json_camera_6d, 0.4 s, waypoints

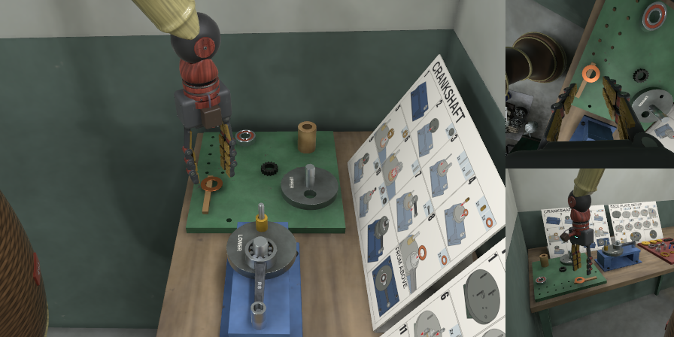R -83 0 1036, 4 77 64, 90 -31 31, 56. Camera 743, -4 -77 -64
{"arm": {"position": [-0.083, 0.000, 1.036], "rotation": [-0.437, -0.561, 0.703, 0.899, -0.306, 0.314], "gripper": 0.056}}

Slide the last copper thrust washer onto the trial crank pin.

{"arm": {"position": [-0.088, 0.002, 1.062], "rotation": [-0.469, -0.561, 0.683, 0.883, -0.330, 0.335], "gripper": 0.056}}
